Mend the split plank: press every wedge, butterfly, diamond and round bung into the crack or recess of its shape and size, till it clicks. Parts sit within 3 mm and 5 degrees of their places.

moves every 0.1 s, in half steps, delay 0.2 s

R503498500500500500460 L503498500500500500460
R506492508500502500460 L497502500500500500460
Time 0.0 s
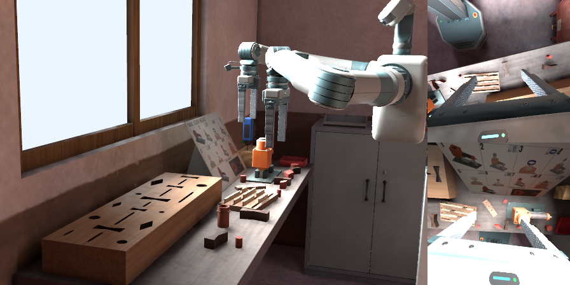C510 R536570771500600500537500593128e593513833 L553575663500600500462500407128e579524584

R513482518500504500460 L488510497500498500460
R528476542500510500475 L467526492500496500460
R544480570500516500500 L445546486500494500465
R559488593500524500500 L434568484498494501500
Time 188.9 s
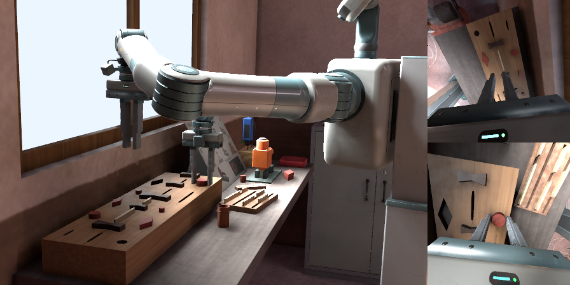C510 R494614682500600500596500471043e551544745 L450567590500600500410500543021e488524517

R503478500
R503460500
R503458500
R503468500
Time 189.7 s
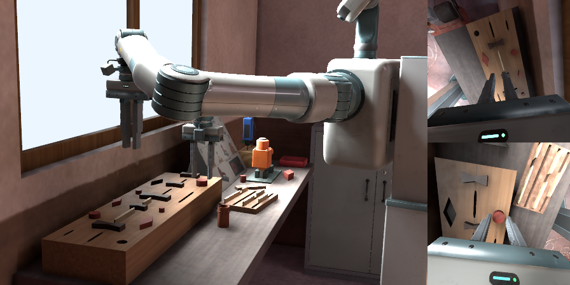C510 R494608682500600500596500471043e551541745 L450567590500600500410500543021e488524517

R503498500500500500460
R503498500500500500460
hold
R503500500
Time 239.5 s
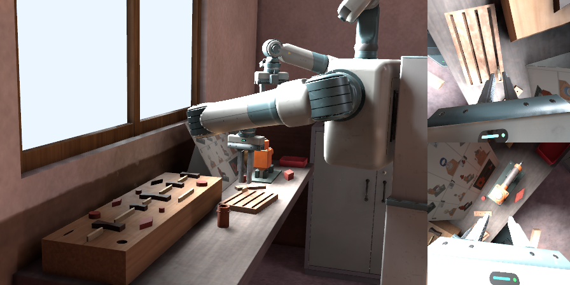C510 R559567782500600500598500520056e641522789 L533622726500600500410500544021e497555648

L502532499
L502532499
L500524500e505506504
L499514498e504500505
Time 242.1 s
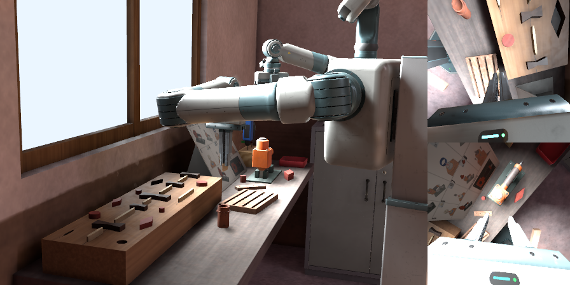C510 R559567782500600500598500520056e641522789 L512600696501600502409500542006e476543618

L418498372
L418498372
L418500372500498500500
L417500373500496500500
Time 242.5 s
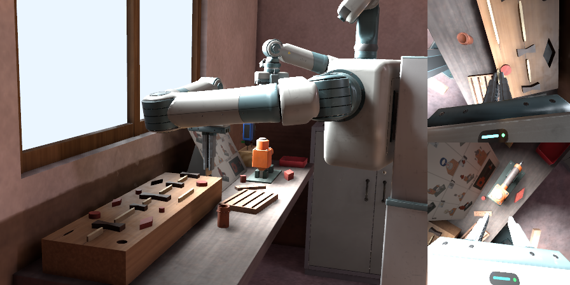C510 R559567782500600500598500520056e641522789 L498600676501600503408500540006e470543595

L418500372502496499500e509490360
L417498373502496499500
L417498373502496499500
L417498373
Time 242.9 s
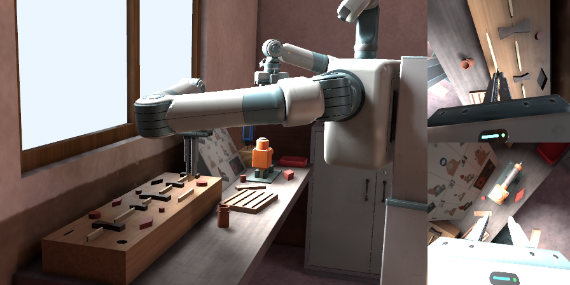C510 R559567782500600500598500520056e641522789 L485600657502600504408500538006e469543571

L419498373500496500500
L419498373501496502500
L419498373
L417498373503496500500
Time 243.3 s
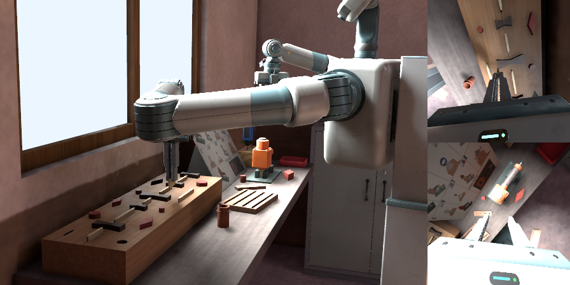C510 R559567781500600500598500520056e641522789 L471600637502600505407501537006e473541549

L417498373
L417498373502496499500e543486416
L417500373500496500500e542482425
L418498374500496500500
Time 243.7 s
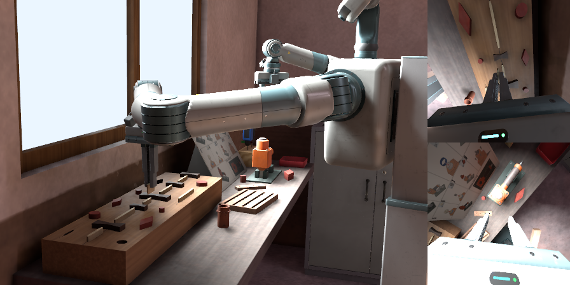C510 R559567781500600500598500520056e641522789 L457600617503600506406500535006e480540531

L418498374501496502500
L419498373501496502500
L419498373
L419498373501496502500
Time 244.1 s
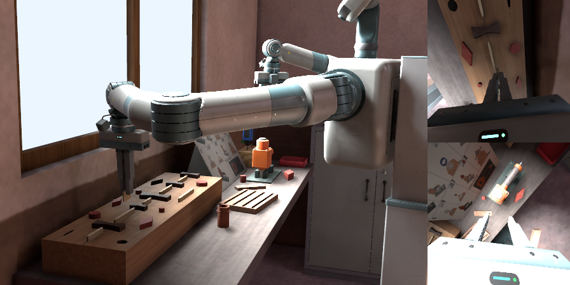C510 R559567781500600500598500520056e641522789 L444600597503600507406501533006e486537520

L418498374
L419502376501496502500
L422508381500496500500
L435522399
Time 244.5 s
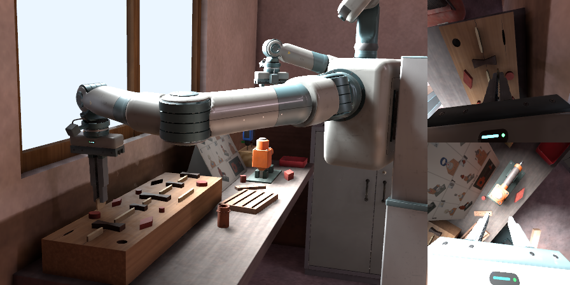C510 R559567781500600500598500520056e641522789 L430600577503600508405500531006e491537513

L450534422
L470540452e496508508
L485534476e495502506
L496522491e500502503
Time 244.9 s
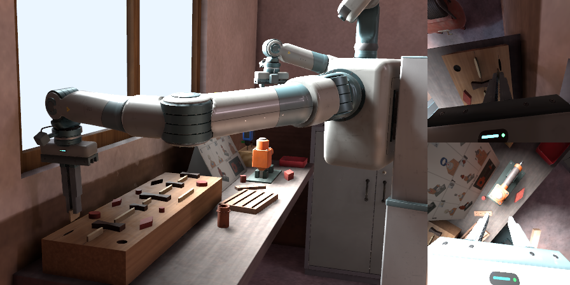C510 R559567781500600500598500520056e641522789 L419603560504600509404501529006e491537513

hold
hold
hold
hold
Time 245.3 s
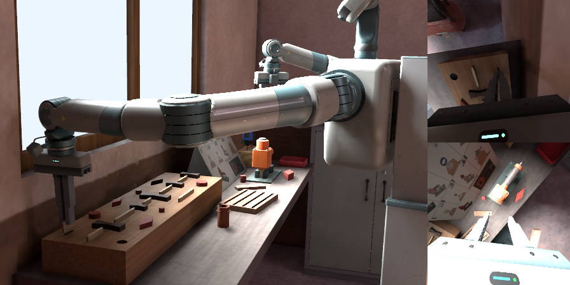C510 R559567781500600500598500520056e641522789 L416608557503600509404500529006e491538513

hold
hold
hold
L504496502
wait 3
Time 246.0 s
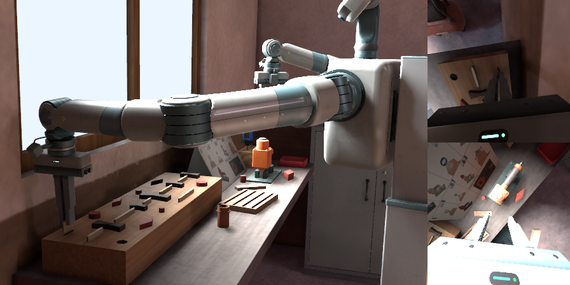C510 R559567781500600500598500520056e641522789 L416608557503600508404500529006e491538513

L502502503501500502500
L501506504
L501510502
L500510497
L502510499492498503500
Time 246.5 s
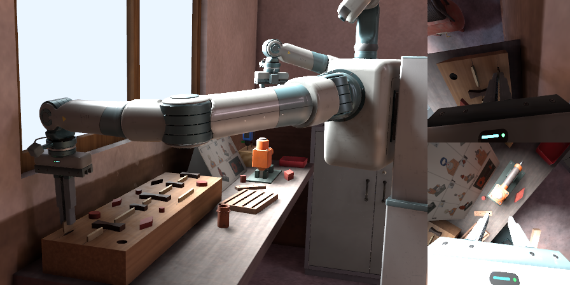C510 R559567781500600500598500520056e641522789 L417609558503600509404500529006e491538513

L502510503484498505500
L504512505484500505500
L502514503488500504500
L503518500
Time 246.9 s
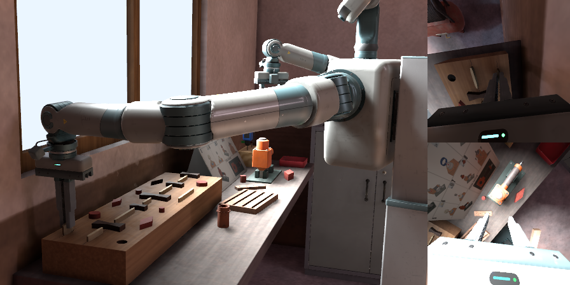C510 R559566781500600500598500520056e641522789 L416611558502600506404500529006e491539513

L503522500
L503524500
L503524500
L503526500
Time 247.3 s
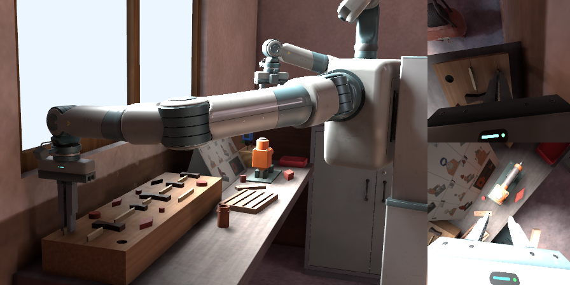C510 R559567781500600500598500520056e641522789 L417614558500600501404500529006e490539514

hold
L503510500
L503496500
L503492500
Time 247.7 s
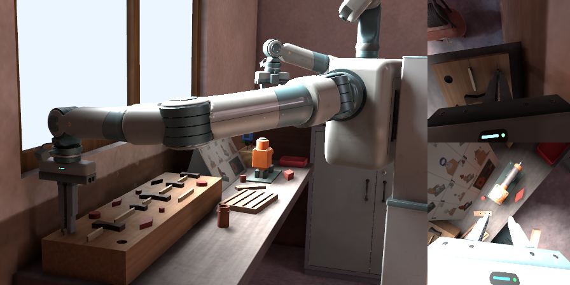C510 R560567781500600500598500520056e641522789 L417614558499600500404499529006e490540515

hold
L503492500500500500500
hold
hold
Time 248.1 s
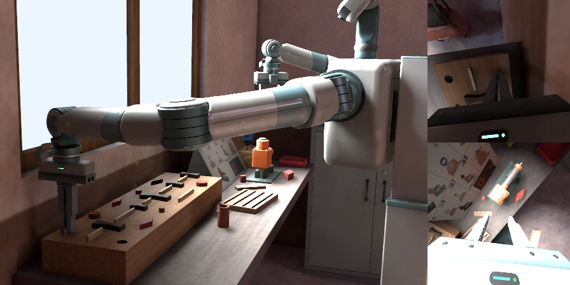C510 R559567781500600500598500520056e641522789 L416614558500600500404500529006e490540514

hold
L503496500
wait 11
R510506507 L503498500500500500510
R522516516 L503494500
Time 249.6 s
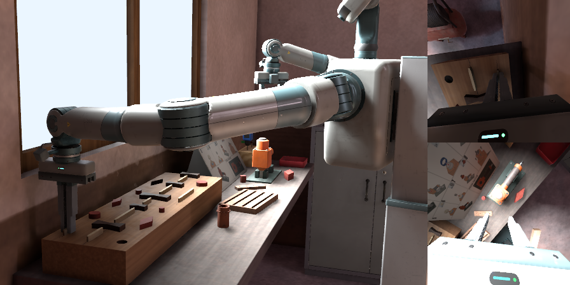C510 R559567781500600500598500520056e641522789 L417614558500600500404500529006e490540514

R542538536 L503482500
R562558554 L503466500
R574574567 L510440503
R584584575 L522416506500500500514
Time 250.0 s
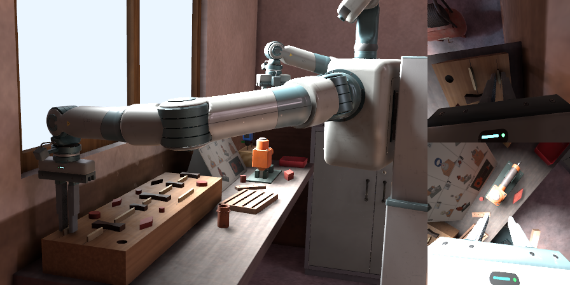C510 R562570784500600500598500520056e644523789 L417613558500600500404500529016e490540514

R584590575500502500500 L543400515
R583594573 L563396521
R571598562 L579398526
R557600550 L587402531
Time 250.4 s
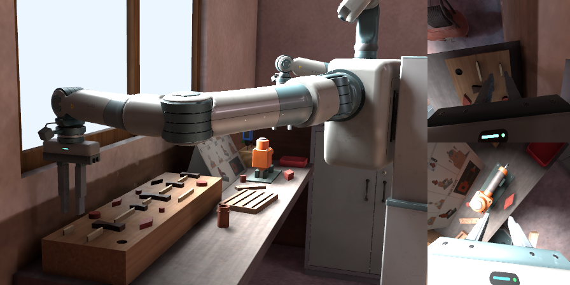C510 R575584796500600500598500520056e657528787 L420600560500600500404500529030e491537513

R535604531 L590402531
R519604516 L584400530
R506604505 L568398522
R503602500 L548400515
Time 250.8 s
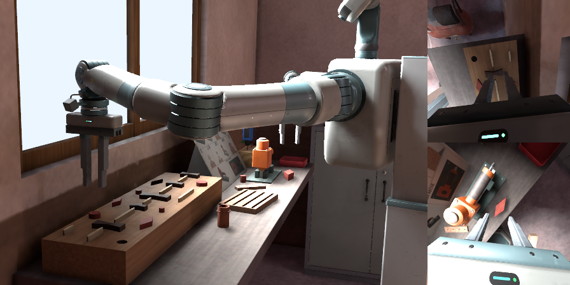C510 R583600803500600500598500519056e666532785 L433584564499600500404499529030e495533508

R502596499e490514503 L529418509
R502584499 L515442504
R502562499 L507468502
R502540499
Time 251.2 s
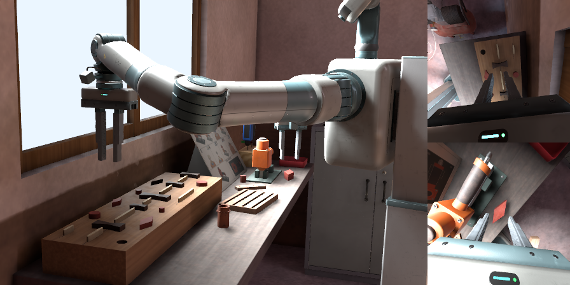C510 R584617804500600500598500519056e666536785 L441570567499600500404499529030e496529507

R502520499 L502494499
hold
hold
hold
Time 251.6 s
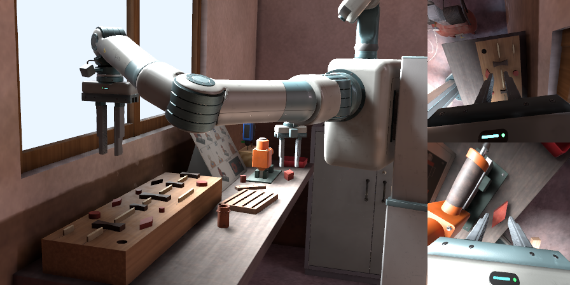C510 R584623804500600500598500519056e665537785 L441567567500600500404500529030e495529508

hold
hold
R503498500
L502500496
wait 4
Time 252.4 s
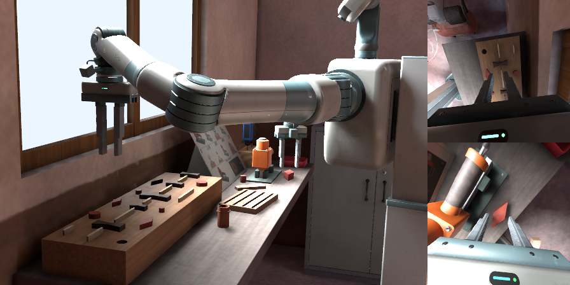C510 R584624804500600500598500519056e665537785 L441567567500600500404500529030e495529507

R503510500
R503520500
R503532500
R503536500
R503534500
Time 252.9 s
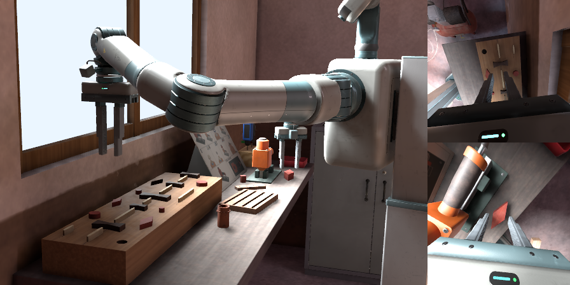C510 R584625804500600500598500519056e665537785 L441567566500600500404500529030e495529507

R503526500
R500514500
hold
hold
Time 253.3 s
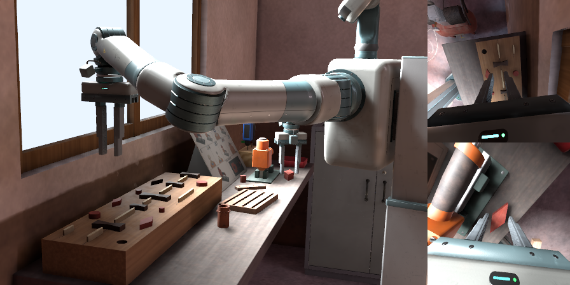C510 R584631804500600500598500519056e664539785 L441567567500600500404500529030e495529507

R502500499500500500460
R502498499500500500460
R502498499500500500460
R502498499500500500490
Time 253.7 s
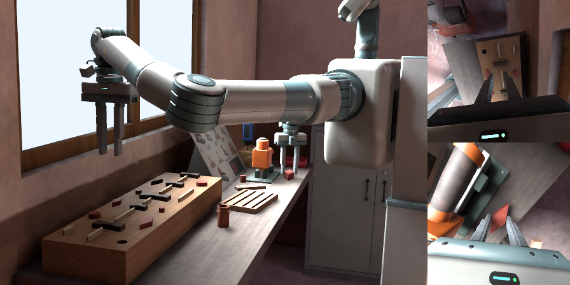C510 R584631804500600500598500519038e664539785 L441567567500600500404500529030e495529507

R502496499500500500490
R502482499500500500490
R502464499
R502432499
R502406499
R502386499
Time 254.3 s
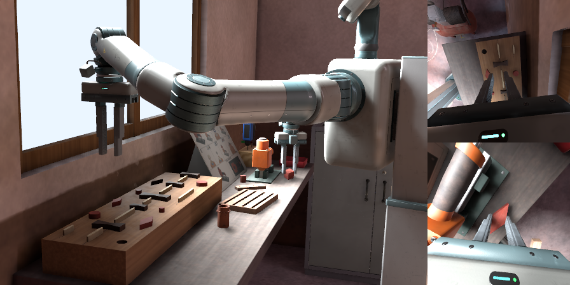C510 R584629804500600500598500519037e664539785 L441567567500600500404500529030e495529507

R502376499
R500374497
R495374494
R479376478
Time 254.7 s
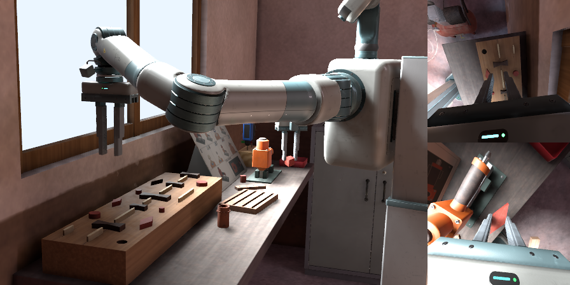C510 R584614804500600500598500519037e667535785 L441567567500600500404500529030e495529507

R459378461
R437388442500502500500e436472515 Le498500504
R422400428
R410426415
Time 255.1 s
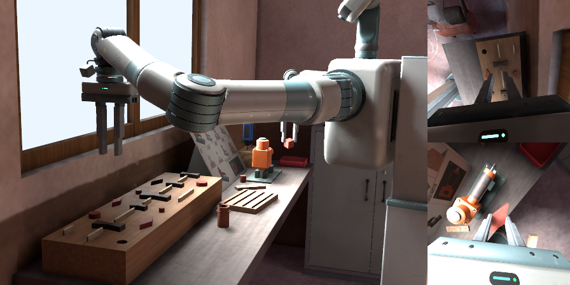C510 R581594802500600500598500519037e665532785 L441567567500600500404500529030e495529507

R401450406500502500500
R395474401
R391488399500502500500e380490506
R393496398498504501500 Le501494502
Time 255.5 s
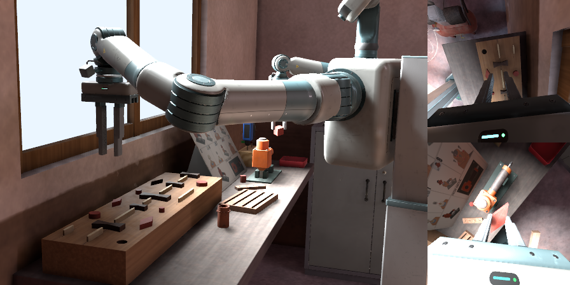C510 R568580790500600500598500518037e652528788 L441567566500600500404500529030e495529507

R393498398
R393496398
R391498399500502500500
R391498399500502500500
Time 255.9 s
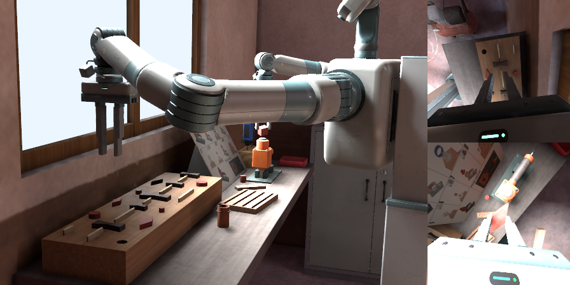C510 R550579774500600500599500516037e632526789 L441567567500600500404500529030e495528507

R391498399
R393498398500502503500
R393498398500502503500
R393498398500504503500
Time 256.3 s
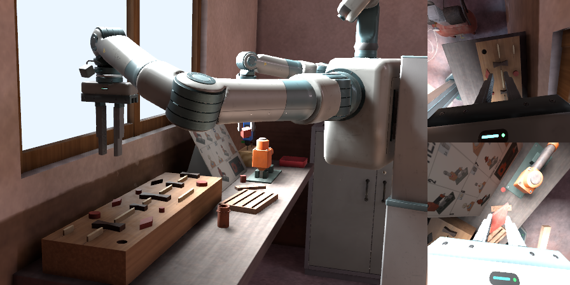C510 R532579758501600500599499515037e611525786 L441567566500600500404500529030e496528507

R393500398
R391500399
R392500400500502500500
R392498400
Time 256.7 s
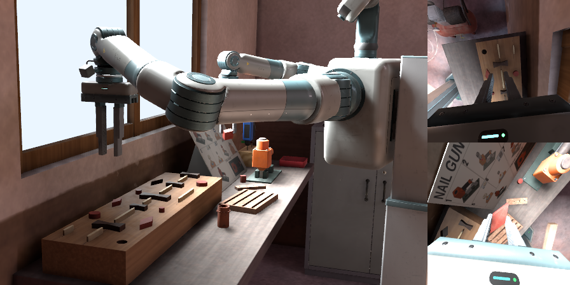C510 R514579742500600500599499513037e590525778 L441567566500600500404500529030e496528507

R394498399500502503500e384488409
R394500399500504503500
R394506399
R395522404
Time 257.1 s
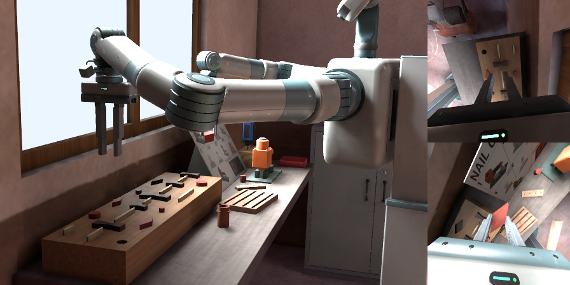C510 R496579726501600500599499512037e570524765 L441567566500600500404500529030e496528507

R397540404
R402560411500502503500
R407574414
R410584417
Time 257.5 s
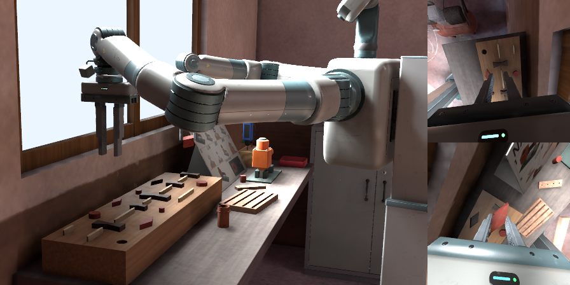C510 R478582710501600500599499511037e553524749 L441567566500600500404500529030e496528507

R416588420501502502500
R428588432
R445584449502502503500
R468566469
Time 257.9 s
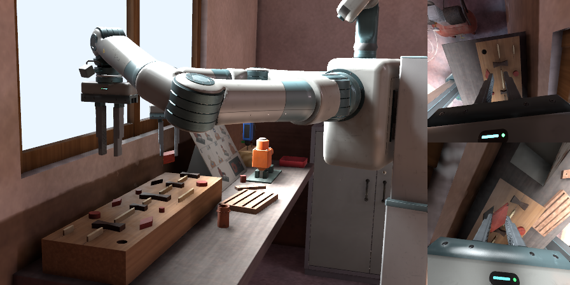C510 R463595697501600499600499510037e541530730 L441567566500600500404500529030e496528507

R485544486
R498522497
hold
R503502500
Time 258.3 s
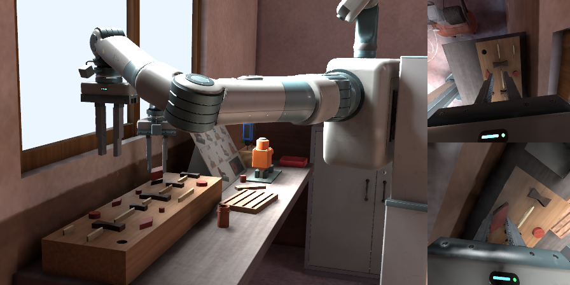C510 R455606690500600501600500509037e536536718 L441567566500600500404500529030e496528507

hold
L503498500
hold
hold
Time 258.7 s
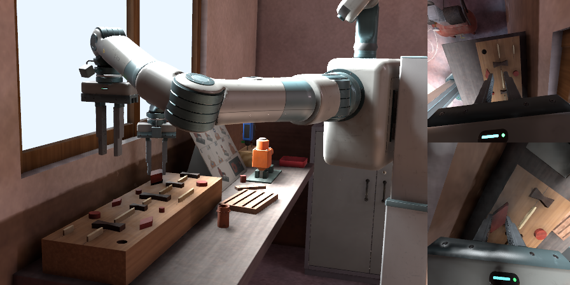C510 R455608690500600500600500509037e536537717 L441567566500600500404500529030e496528507

hold
R505496504
hold
hold
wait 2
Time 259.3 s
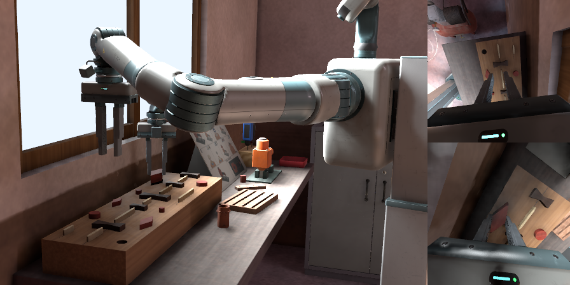C510 R455608690500600500600500509037e536537718 L441567566500600500404500529030e496528507

R504502499
R504506499
R504512499
R504514499
R506518501
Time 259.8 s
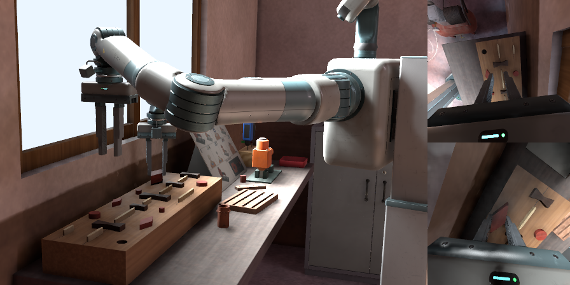C510 R455609690500600500600500509037e536537718 L441567566500600500404500529030e496528507

R506520501
R506524501
R504528502
R504528502
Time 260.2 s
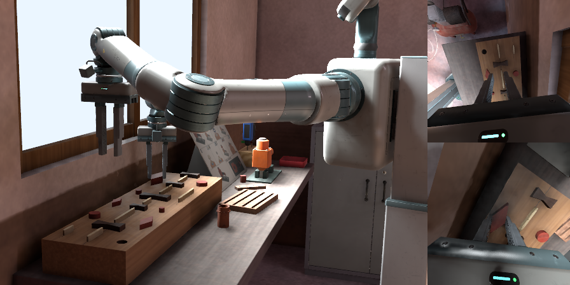C510 R455612690500600500600500509037e536539718 L441567566500600500404500529030e496528507

R504526502
R504528502
hold
R504512502
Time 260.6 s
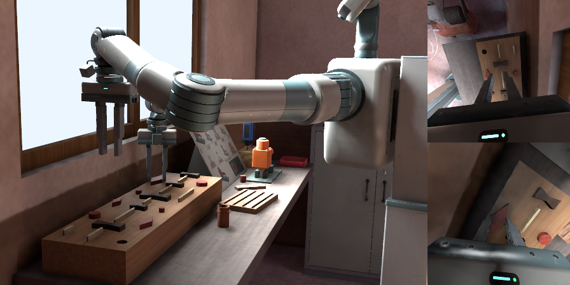C510 R455614690500600500600500509037e536541717 L441567566500600500404500529030e496528507

R504498502
R504494502
hold
hold
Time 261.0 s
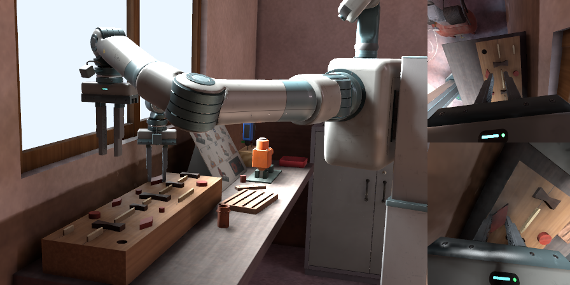C510 R455614690500600500600500509037e536541717 L441567566500600500404500529030e495528507

hold
hold
hold
R506494501500500500510
hold
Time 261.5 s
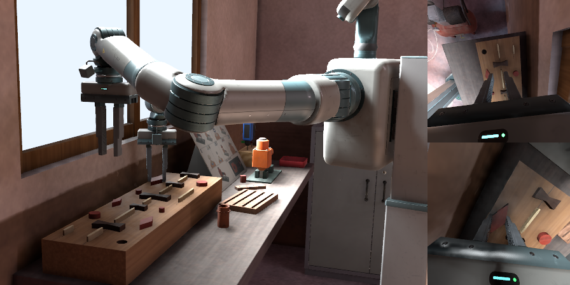C510 R455614690500600500600500509037e537540718 L441567566500600500404500529030e496528507

hold
hold
R503492500
R503478500
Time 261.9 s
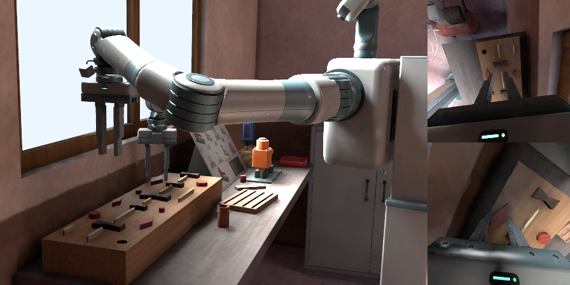C510 R456613690500600500600500509047e537540718 L441567566500600500404500529030e496528507

R506452505
R514424512500502500500
R528404532500506500488
R545394551500512500500
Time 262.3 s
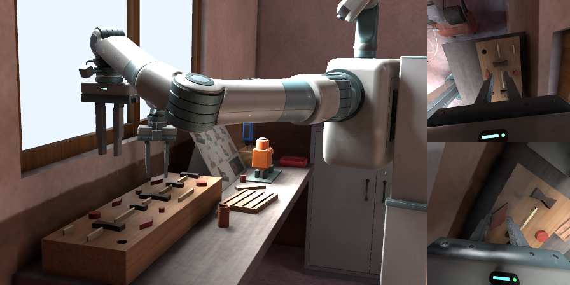C510 R456609690500600500600500509047e537539718 L441567566500600500404500529030e496528507

R560394568500516500500
R568398579500518500500
R574402584499520498500
R577406588499520498500
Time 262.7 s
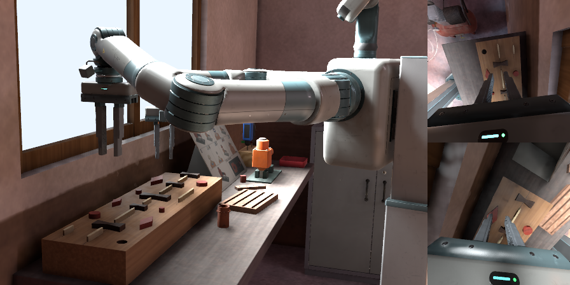C510 R462593698499600500600501502035e541530729 L441567566500600500404500529030e496528507

R580418592499522498500
R587438598500524497500
R591460604500526497500
R595480609499526498500
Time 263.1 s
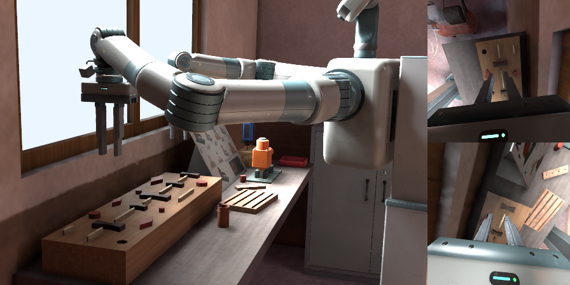C510 R474579712499600500600501491035e551522745 L441567566500600500404500529030e496528507

R594492612500526500500
R594498612500524500500
R595508609500524500500
R594522607499524498500
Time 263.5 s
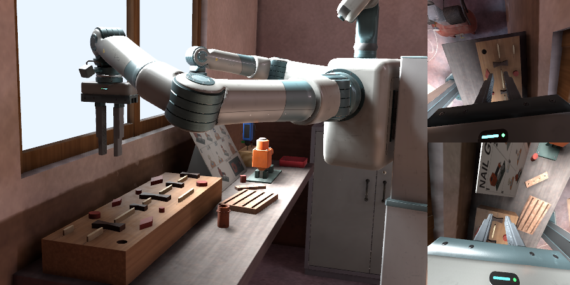C510 R489576729499600500597501477035e565521760 L441567566500600500404500529030e496528507

R590542603500524497500
R586562601500524497500
R583574596502524499500
R580582592500522500500
